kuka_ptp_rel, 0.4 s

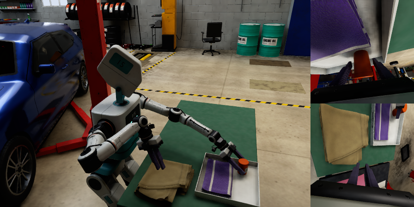R joints 115 65 -90 134 -91 94 -11, 405 -258 212, 42 -7 -91, 89 -16 42, 21. L joints 78 0 -92 22 73 -26 17, 830 75 41, 77 -21 -60, 26 97 0, 82. Torso joints 285. Base. Camera 724 -1172 1022, -31 85 -42, 94 33 -3

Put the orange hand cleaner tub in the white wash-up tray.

R: PTP_REL {A1 -0.26, A2 0.12, A3 -0.18, A4 0.21, A5 -0.36, A6 -0.22, A7 0.10}
L: PTP_REL {A1 5.27, A2 10.16, A3 -9.14, A4 21.32, A5 -10.91, A6 -2.83, A7 22.76}
SET_torso({t1 2.2})
